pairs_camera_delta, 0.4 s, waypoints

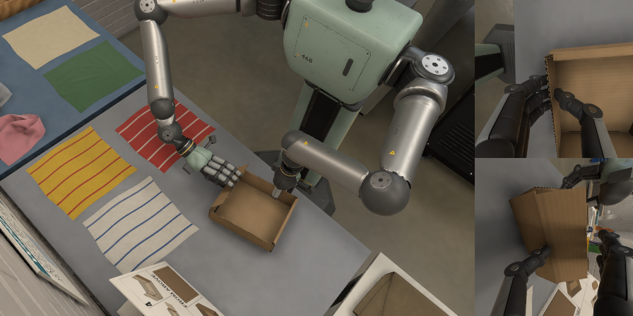R -47 78 1240, 68 68 27, 51 -18 -84, 76, tips 0 -13 146, 23 76 145, 0 80 143, -23 79 144. L 142 115 1290, -10 54 84, -61 63 -48, 0, tips 0 7 143, 23 -10 147, 0 -7 146, -23 -4 144. Base. Camera 1202, 8 -50 -86

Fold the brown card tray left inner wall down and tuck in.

R: position x=+4 y=+0 z=-4 rotation rx=+0.0 ry=+0.2 rz=-0.1 grip=-20 thumb thumb_x=+0 thumb_y=+4 thumb_z=-2 index index_x=+0 index_y=-17 index_z=+2 middle middle_x=+0 middle_y=-18 middle_z=+4 ring ring_x=+0 ring_y=-17 ring_z=+3 | L: position x=-3 y=+4 z=+5 rotation rx=+0.0 ry=-0.1 rz=+0.4 thumb thumb_x=+0 thumb_y=-26 thumb_z=-16 index index_x=+0 index_y=+18 index_z=-7 middle middle_x=+0 middle_y=+15 middle_z=-7 ring ring_x=+0 ring_y=+10 ring_z=-5 | base forward=+0 left=+0 turn_left=+0.0
